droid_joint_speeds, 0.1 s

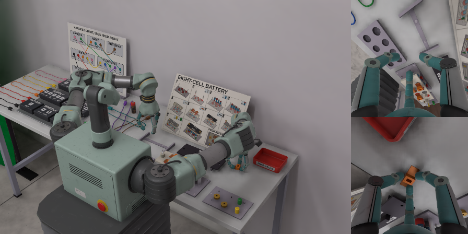R joints 91 17 -120 53 -93 78 -3, 638 -179 18, 0 1 -100, -97 -23 0, 29, tips 0 -23 146, 20 11 146, -19 11 146. L joints 97 41 -98 98 -118 103 24, 516 222 140, 0 0 -100, 100 0 0, 49, tips 0 32 147, 28 -16 146, -28 -16 146. Torso joints 343. Base. Camera -717 -860 1263, 67 51 -55, 59 -81 -3

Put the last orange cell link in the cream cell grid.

[0.00, 0.00, 0.00, -0.01, 0.00, 0.00, -0.01, 0.85, 0.000, 0.013, 0.000, -0.012, -0.006, -0.001, 0.012, -0.006, 0.000, 0.00, 0.00, 0.00, -0.01, 0.00, 0.00, 0.00, 0.65, 0.000, 0.000, 0.000, 0.000, 0.000, 0.000, 0.000, 0.000, 0.000, 0.000, 0.000, 0.000, 0.00]
